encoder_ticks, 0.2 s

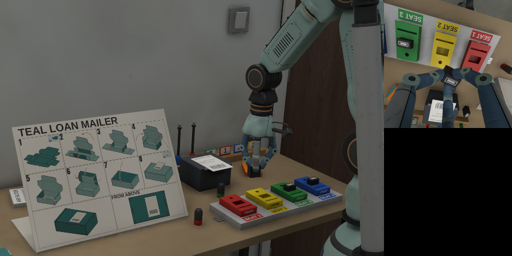R joints 11 -1 134 3 37 -64, 289 -61 127, -1 0 -100, 63 77 -1, 18, tips 0 -15 145, 15 8 146, -15 9 146. Torso joints 205. Base. Camera -343 1334 702, 50 -82 -30, -84 -53 5
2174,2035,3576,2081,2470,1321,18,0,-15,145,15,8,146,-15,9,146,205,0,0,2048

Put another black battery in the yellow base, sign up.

2171,2037,3574,2079,2471,1325,3,0,-5,140,0,1,138,1,1,138,205,-14,-17,2063
